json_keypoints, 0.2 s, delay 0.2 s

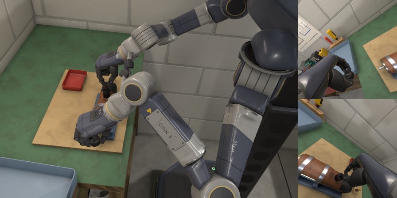R 505 10 1010, 6 0 -100, 100 -6 6, 0, tips 15 38 124, 17 54 125, 6 44 64, -10 41 57, -22 41 52. L 482 291 1044, 0 0 -100, -98 -18 0, 21, tips 15 -27 124, 24 -64 125, 6 -63 125, -10 -43 56, -22 -42 51. Base. Camera 338 762 1685, 1 -72 -70, -99 -8 8
{"right": {"points": [497.4, 10.5, 1129.9, 494.9, 10.8, 1009.5, 514.8, 9.5, 1010.7], "thumb": [15.0, 37.9, 124.2], "index": [16.9, 54.1, 125.3], "middle": [6.2, 44.0, 63.8], "ring": [-9.8, 41.1, 56.9], "little": [-21.8, 41.0, 51.5]}, "left": {"points": [482.1, 290.7, 1163.9, 461.5, 287.2, 1044.0, 502.3, 294.5, 1043.9], "thumb": [15.0, -27.0, 124.0], "index": [23.7, -64.1, 124.6], "middle": [5.8, -62.8, 125.3], "ring": [-10.0, -43.1, 55.6], "little": [-21.9, -42.2, 50.6]}, "base": [0.0, 0.0, 0.000]}

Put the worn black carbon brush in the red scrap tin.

{"right": {"points": [521.7, -18.8, 1153.3, 529.9, -19.5, 1033.1, 549.7, -20.5, 1036.2], "thumb": [16.1, 51.9, 119.2], "index": [18.4, 42.8, 121.0], "middle": [6.2, 45.0, 63.0], "ring": [-10.3, 42.8, 55.7], "little": [-21.6, 41.6, 51.0]}, "left": {"points": [482.0, 290.8, 1163.9, 468.9, 288.6, 1044.0, 494.7, 293.3, 1043.9], "thumb": [16.7, -47.0, 118.0], "index": [22.1, -55.1, 121.7], "middle": [6.3, -53.8, 122.0], "ring": [-10.2, -43.4, 55.5], "little": [-21.3, -41.4, 51.3]}}
